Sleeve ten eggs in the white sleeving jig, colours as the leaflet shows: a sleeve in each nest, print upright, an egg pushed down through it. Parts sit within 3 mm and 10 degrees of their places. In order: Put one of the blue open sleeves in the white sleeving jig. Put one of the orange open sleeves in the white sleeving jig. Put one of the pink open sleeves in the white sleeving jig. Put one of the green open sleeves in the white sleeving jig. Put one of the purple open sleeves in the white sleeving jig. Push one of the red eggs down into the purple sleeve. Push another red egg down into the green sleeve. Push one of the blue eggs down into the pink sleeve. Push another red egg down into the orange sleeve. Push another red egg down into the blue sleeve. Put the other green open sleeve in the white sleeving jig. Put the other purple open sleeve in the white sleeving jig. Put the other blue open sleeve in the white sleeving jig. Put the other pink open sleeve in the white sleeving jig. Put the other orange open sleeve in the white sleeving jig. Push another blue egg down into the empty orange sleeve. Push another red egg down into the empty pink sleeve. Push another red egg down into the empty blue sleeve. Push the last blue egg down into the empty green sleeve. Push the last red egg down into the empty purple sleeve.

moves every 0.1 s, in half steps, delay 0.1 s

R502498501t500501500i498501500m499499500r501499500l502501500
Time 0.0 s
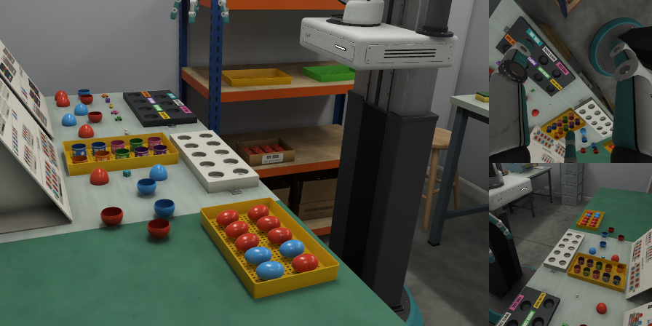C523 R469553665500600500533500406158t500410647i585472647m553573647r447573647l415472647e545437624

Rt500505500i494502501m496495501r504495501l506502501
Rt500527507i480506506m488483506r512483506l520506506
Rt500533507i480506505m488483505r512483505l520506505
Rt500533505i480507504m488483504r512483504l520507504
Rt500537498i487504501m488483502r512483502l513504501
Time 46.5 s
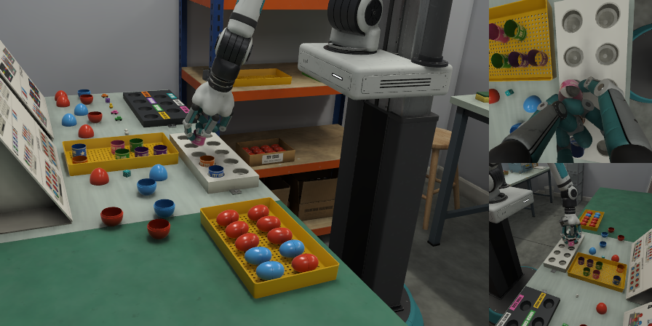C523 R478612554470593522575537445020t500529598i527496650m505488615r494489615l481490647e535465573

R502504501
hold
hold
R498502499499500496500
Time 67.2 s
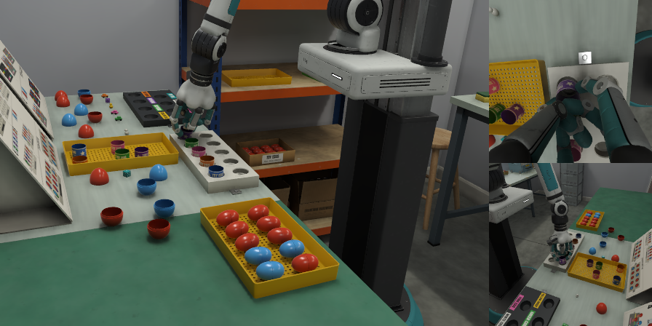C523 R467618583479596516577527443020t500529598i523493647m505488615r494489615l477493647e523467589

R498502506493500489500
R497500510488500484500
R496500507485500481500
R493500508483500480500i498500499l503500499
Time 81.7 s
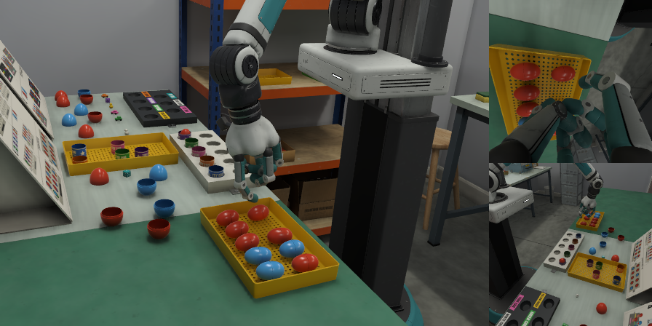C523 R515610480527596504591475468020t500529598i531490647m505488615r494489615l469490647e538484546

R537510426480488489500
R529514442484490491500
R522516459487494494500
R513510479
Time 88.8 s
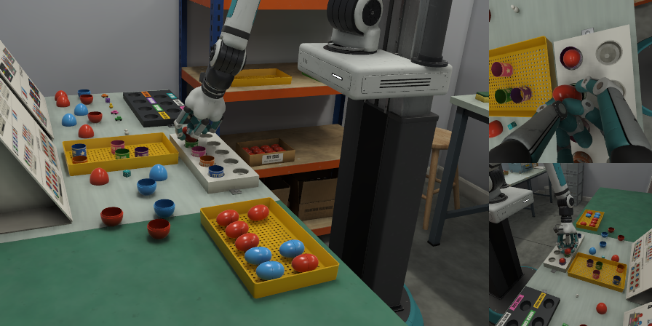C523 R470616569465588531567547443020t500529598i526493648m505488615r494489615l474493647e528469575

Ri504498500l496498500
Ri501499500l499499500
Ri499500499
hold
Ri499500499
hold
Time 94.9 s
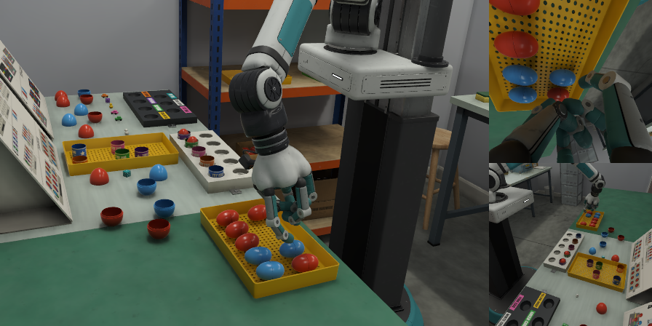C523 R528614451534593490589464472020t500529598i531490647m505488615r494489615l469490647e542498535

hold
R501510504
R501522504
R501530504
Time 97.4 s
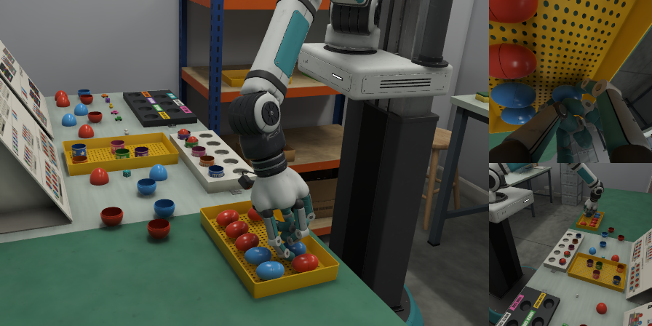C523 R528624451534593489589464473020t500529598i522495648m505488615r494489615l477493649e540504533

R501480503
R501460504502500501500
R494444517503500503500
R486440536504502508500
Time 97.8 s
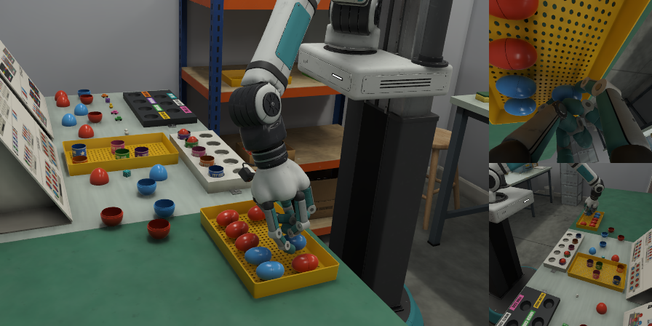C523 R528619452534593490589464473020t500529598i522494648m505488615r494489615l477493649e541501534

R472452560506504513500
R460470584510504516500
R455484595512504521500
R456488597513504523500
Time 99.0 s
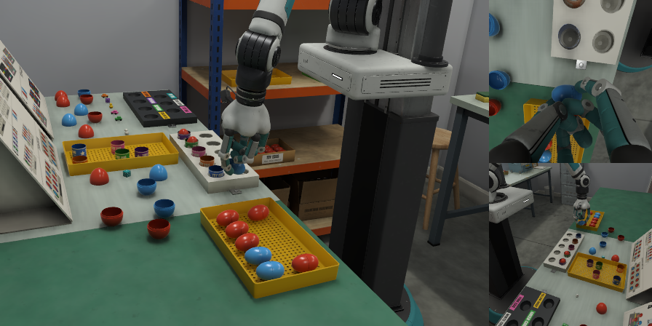C523 R500609509486598512590517459020t500529598i522494648m505488615r494489615l477493649e544471557

R455496593512506527500
R456496589510506526500
R460498586511506525500
R463498581509504524500
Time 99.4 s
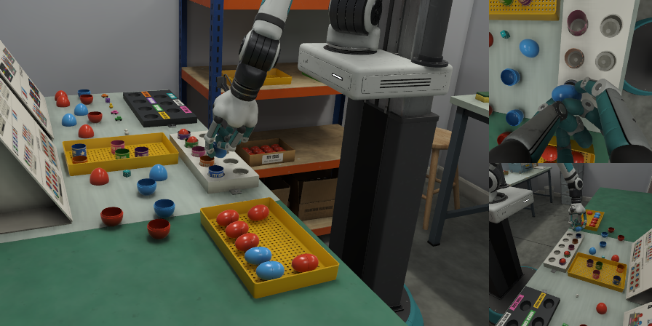C523 R490608528469593521582537457020t500529598i522494648m505488615r494489615l477493649e543467563

R465500575508504521500
R469502570507504517500
R471504562506502515500
R474504555504502514500
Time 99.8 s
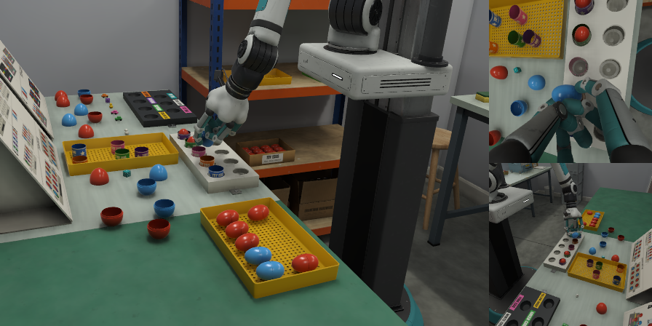C523 R482609544457586526575550458020t500529598i522494648m505488615r494489615l477493649e541466566

R478508548503502511500
R483514539503502509500
R489520526
R498524514
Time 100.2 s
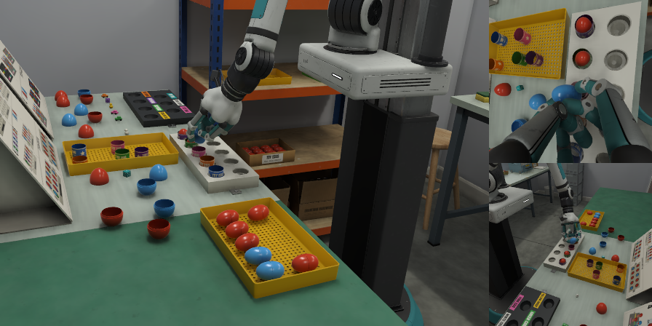C523 R477611553451582529571557458020t500529598i522494648m505488615r494489615l477493649e538467567

R500524506
R501518503
R501508503
R501502503
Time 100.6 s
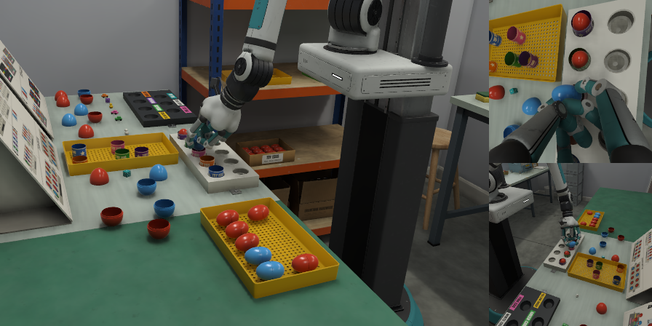C523 R477616554451582529571557458020t500529598i522494648m505488615r494489615l477493649e534470565

hold
hold
Ri507498500l493498500
Ri509497500l491497500
Ri508497499l492497499
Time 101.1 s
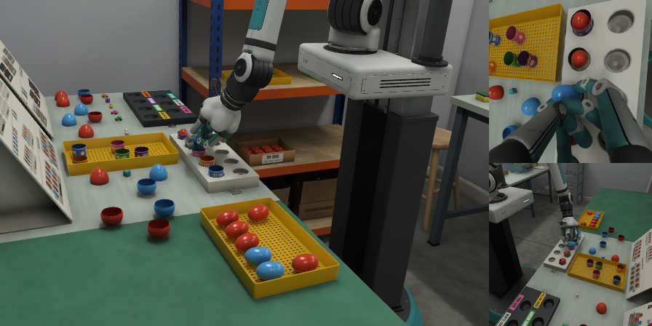C523 R477616554451582529571557458020t500529598i524493648m505488615r494489615l475492649e534470564

Ri508497500l492497500
Ri503499499l498499499
Ri500499500l500500499
Ri499500499
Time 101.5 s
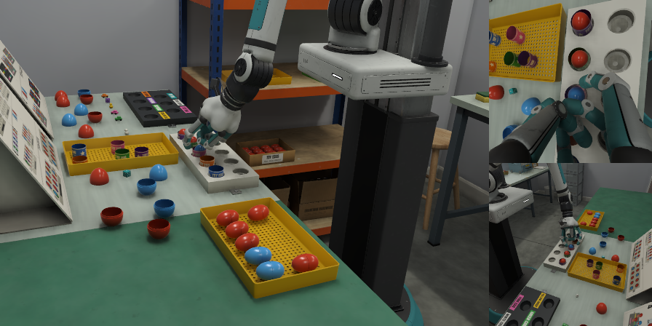C523 R477616554451582529571557458020t500529598i532490647m505488615r494489615l468490648e534470564

Rl501500499
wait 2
R507486492499500497500
R514474477497500495500
R522474457496498492500
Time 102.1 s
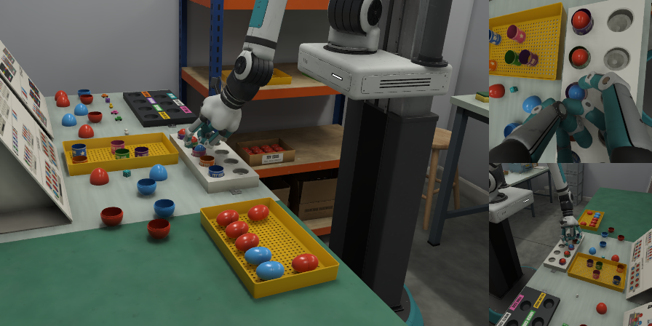C523 R478614552452583529571556457020t500529598i531490647m505488615r494489615l469490647e535470565

R530480440495498490500
R537486426494498485500
R542490417493498483500
R543492413490498480500
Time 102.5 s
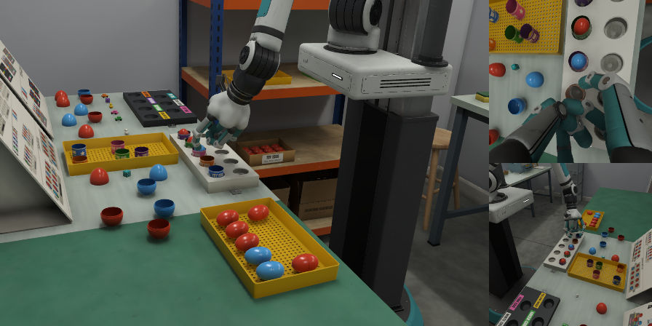C523 R485611538459588525576548457020t500529598i531490647m505488615r494489615l469490647e540467564

R544494411488498477500
R544496411488498477500
R546498412488498477500
R546498412489496475500
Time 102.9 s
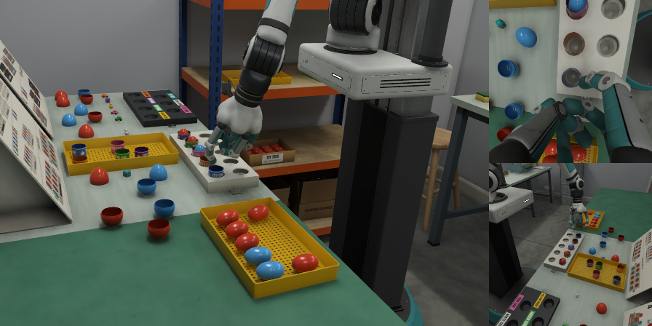C523 R494610518473595518583532455020t500529598i531490647m505488615r494489615l469490647e544469559

R544498411487496475500
R544500411487496475500
R544498411487498475500
R544498411487498475500
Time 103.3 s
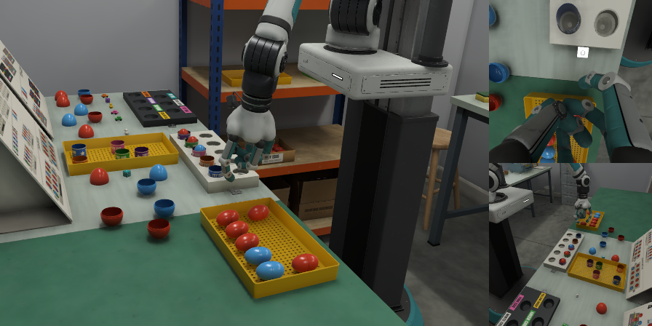C523 R505610498490599509589513455020t500529598i531490647m505488615r494489615l469490647e545473554

R544498411487496477500
R544498411487496477500
R544498411487498477500
R543500413487498477500
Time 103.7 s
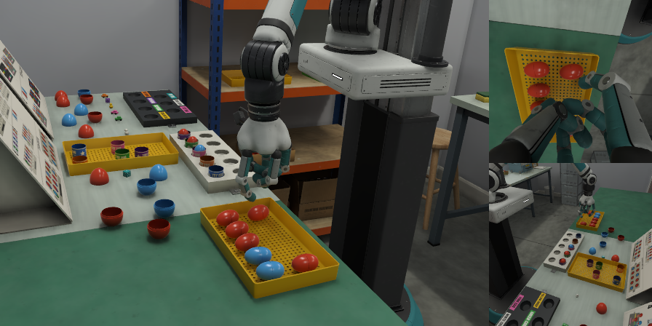C523 R515610477507600500590494457020t500529598i531490647m505488615r494489615l469490647e544479547

R544500411486496479500
R544502411488498479500
R543502413489498482500
R541506419490498484500
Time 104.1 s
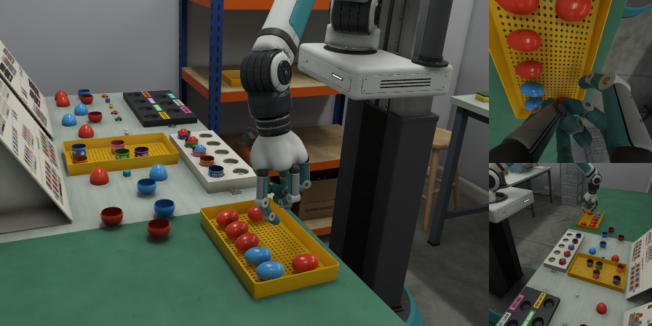C523 R525610457523597492589476460020t500529598i531490647m505488615r494489615l469490647e544489539

R536508428490498486500
R529514444491500489500
R521516461494500492500
R510512482497500495500
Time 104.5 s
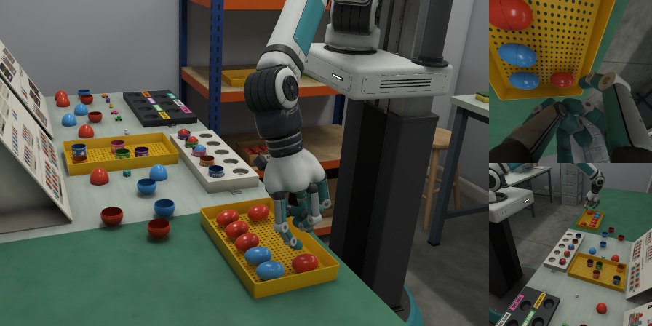C523 R532613442531594487586466463020t500529598i531490647m505488615r494489615l469490647e545500532

R503504497
hold
hold
R499508502498502499500
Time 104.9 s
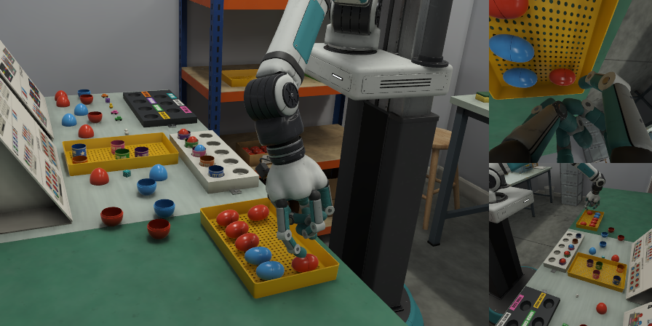C523 R533614440533593486586464463020t500529598i531490647m505488615r494489615l469490647e545503531

R499522502
R501530504500502500500
R501530503
R501526503497502501500
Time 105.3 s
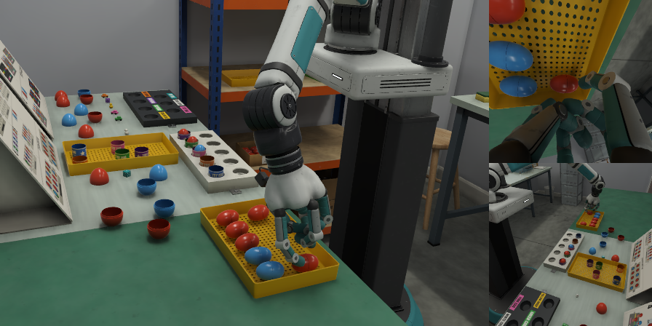C523 R533619440533593486585464462020t500529598i531490647m505488615r494489615l469490647e544506530

R501522503
R501514503500500500500
R501506503
R501502504
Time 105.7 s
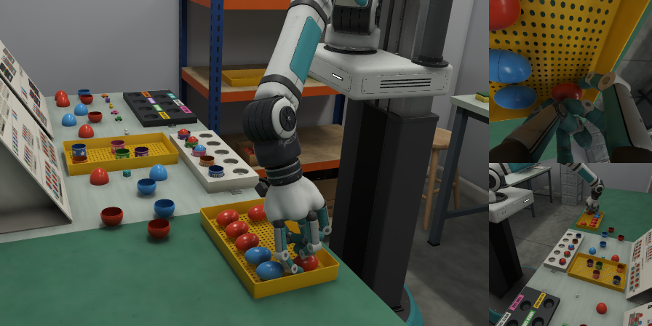C523 R533624440533593485585464462020t500529598i531490647m505488615r494489615l469490647e544509529

hold
hold
hold
Ri490503500l509503501
Ri491503501
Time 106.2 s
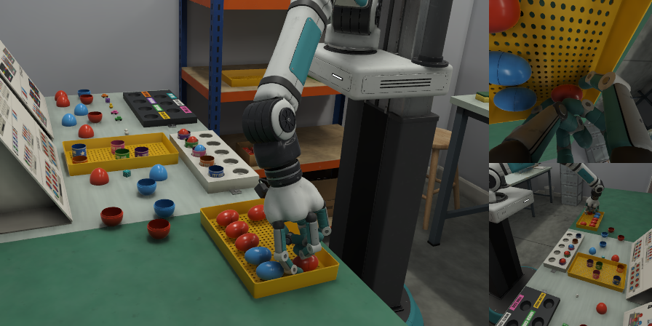C523 R533624440533593485585464462020t500529598i531490647m505488615r494489615l469490647e544509529

Ri491503500l510503500
Ri494502499
Ri490502498l509503497
Ri486502496l513504495
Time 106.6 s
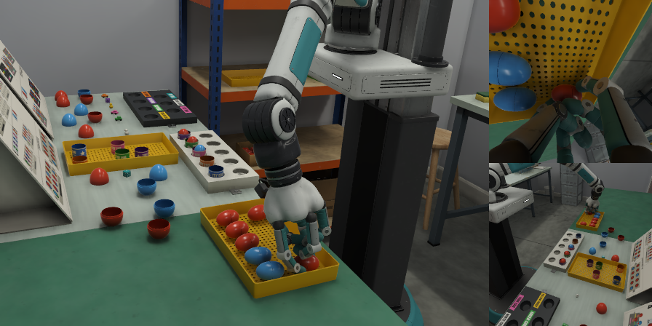C523 R533624440533593485585464462020t500529598i524493648m505488615r494489615l476492648e544509529

Ri485501495l516505493
Ri482501492l518504491
Ri481500491l518502491
Ri481499491l519500491
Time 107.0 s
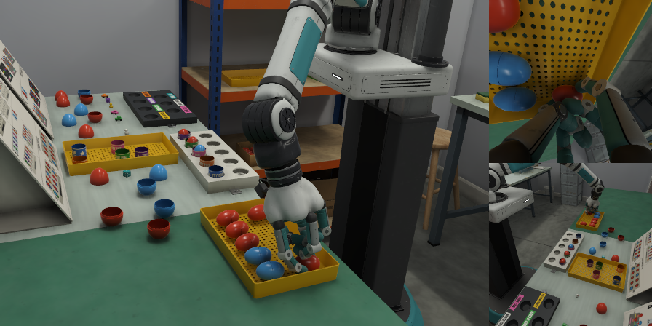C523 R533624440533593485585464462020t500529598i523494649m505488615r494489615l477495648e544509529

hold
hold
R501478503
R501460504
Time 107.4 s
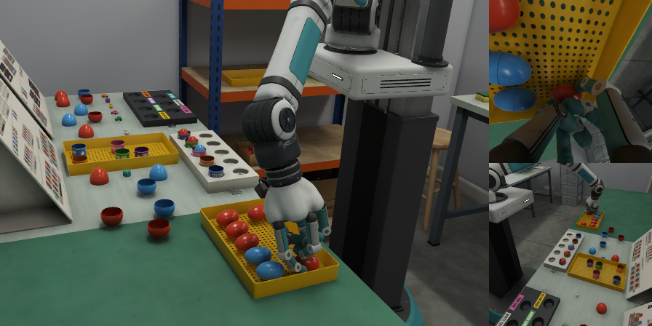C523 R533624440533593485585464462020t500529598i523493649m505488615r494489615l478493648e544509529

R495444515503502503500
R485440533508504507500
R472452560513506513500
R461472582520506517500
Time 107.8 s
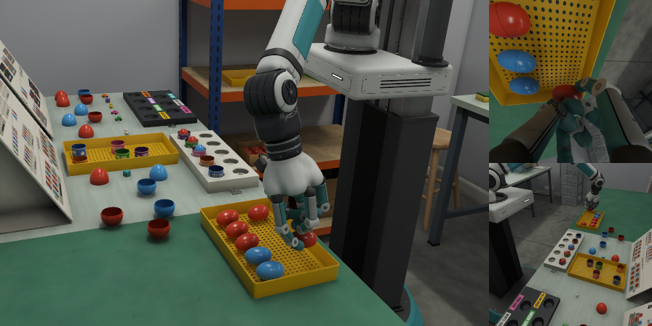C523 R530613445529595488586469459020t500529598i523493649m505488615r494489615l478493648e544500532

R455484593523508520500
R455488595524510523500
R455492593525510525500
R456494591527510528500
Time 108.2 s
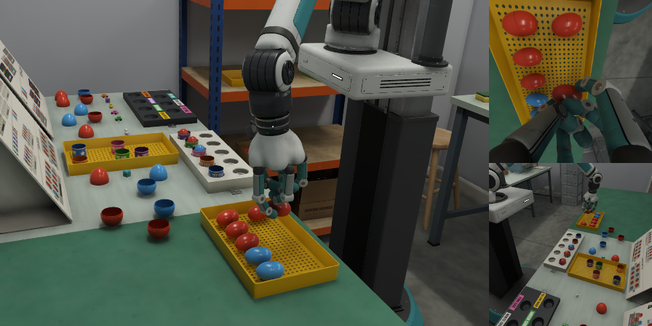C523 R520610465514599502586489450020t500529598i523493649m505488615r494489615l478493648e545489539

R458496589527512528500
R459498588526512530500
R460498586524510529500
R460496586524510529500
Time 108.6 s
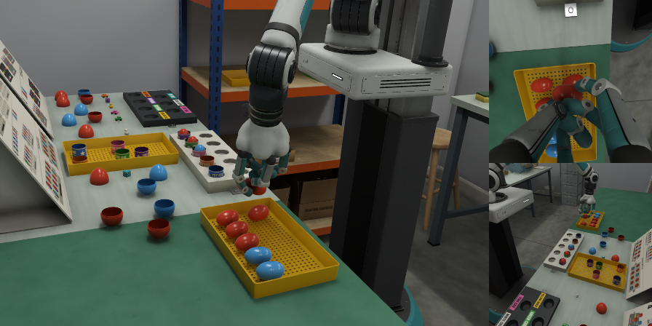C523 R510610484495598520580516443020t500529598i523493649m505488615r494489615l478493648e546483543

R460496586524510531500
R460498586522510530500
R459498588522510530500
R459498588521510532500
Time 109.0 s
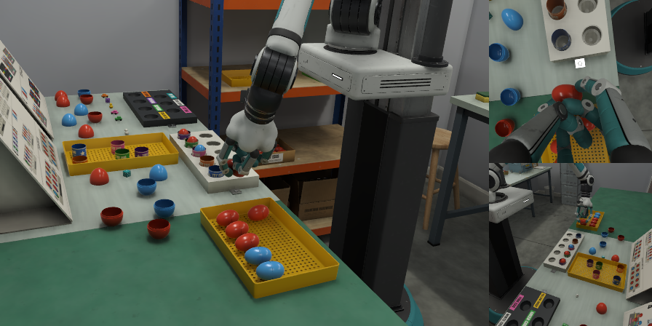C523 R500609503477590536570541442020t500529598i523493649m505488615r494489615l478493648e546480546

R460500584520508530500
R462500578517508526500
R466502573513506523500
R468502567512504521500
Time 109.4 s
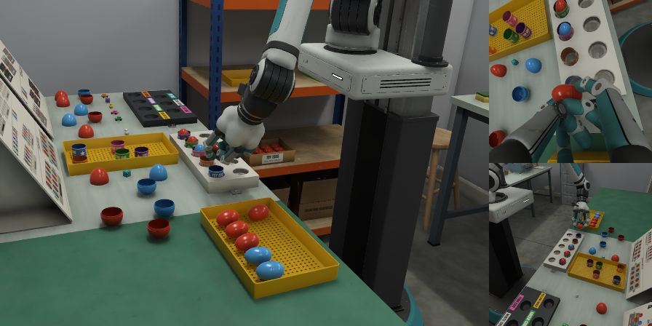C523 R491609521462579549555562444020t500529598i523493649m505488615r494489615l478493648e544480547

R471504562511504518500
R476506555510504516500
R478510548508502513500
R483514539505502510500
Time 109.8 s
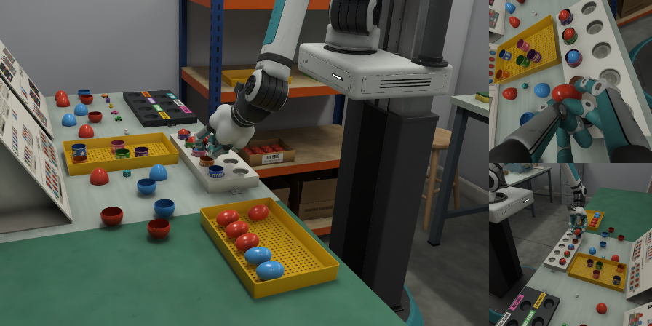C523 R485610534455569556546572448020t500529598i523493649m505488615r494489615l478493648e541481547

R489518526504502508500
R495524515
R498522506
R501518503
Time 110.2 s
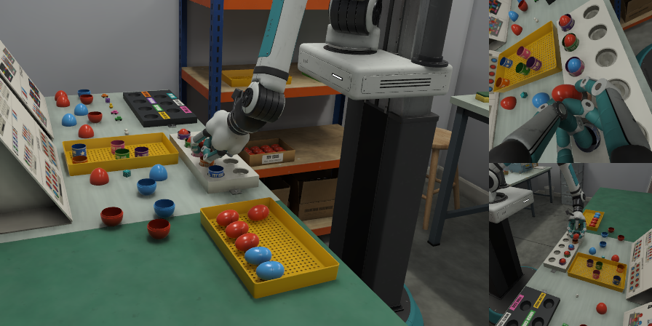C523 R482615538452566558542575449020t500529598i523493649m505488615r494489615l478493648e538484546

hold
hold
R501498503
hold
Ri507498500l491497500
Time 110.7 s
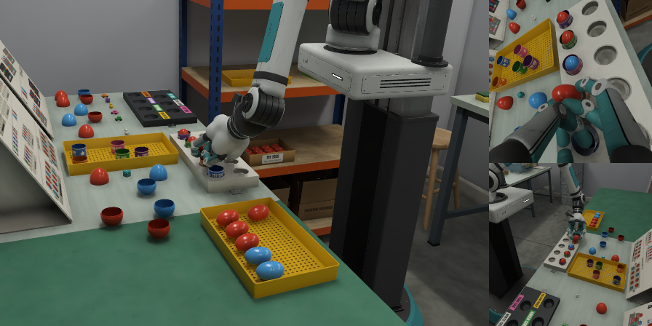C523 R482617538452566558542575449020t500529598i523493649m505488615r494489615l478493648e538486545

Ri509497500l492497499
Ri508497499l492498499
Ri508498500l492498500
Ri502499499l496499500
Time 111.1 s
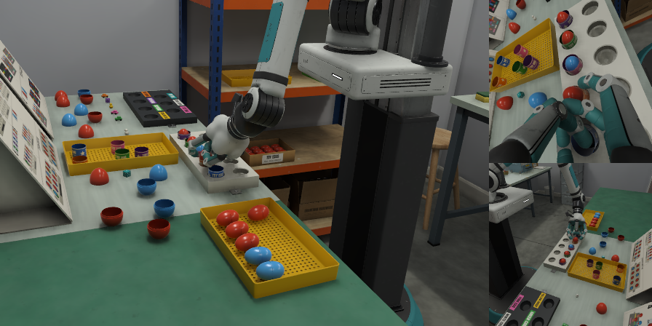C523 R482617538452566558542575449020t500529598i530490648m505488615r494489615l471491647e537486545

Ri500500499l499499500
hold
hold
hold
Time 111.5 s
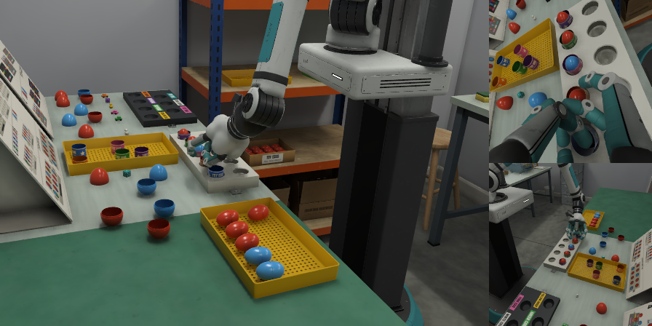C523 R482617538452566558542575449020t500529598i531490647m505488615r494489615l468490647e538486545

hold
R502484494496502501500
R505472485491504501500
R511470466487510500500
R515478446482514498500
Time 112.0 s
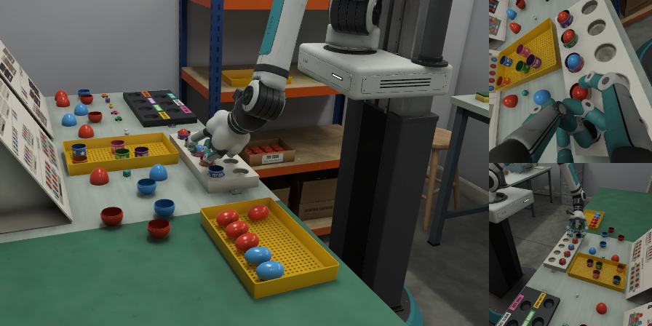C523 R483613536453568556540573445020t500529598i531490647m505488615r494489615l469490647e539484546

R516484432477518499500
R518488430475520500500
R518492432473522498500
R517494434474524496500
